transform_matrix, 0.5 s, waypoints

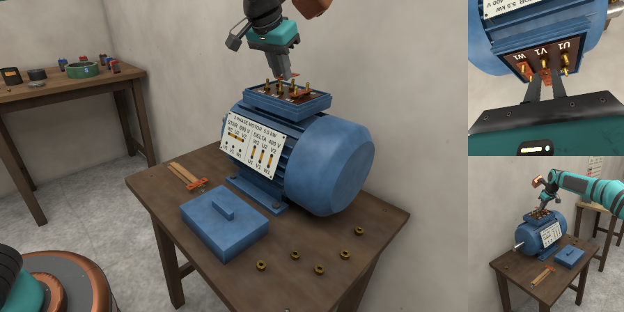R 821 -129 333, 46 9 -88, -19 98 0, 21. Base. Camera 415 -633 489, 41 75 -52, 88 -48 -1
matrix: -0.864 -0.193 0.464 0.821 -0.169 0.981 0.093 -0.129 -0.474 0.002 -0.881 0.333; gripper: 0.021
base: 0.000 0.000 0.000

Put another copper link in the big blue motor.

matrix: -0.870 -0.193 0.454 0.822 -0.172 0.981 0.088 -0.128 -0.463 -0.001 -0.887 0.321; gripper: 0.000
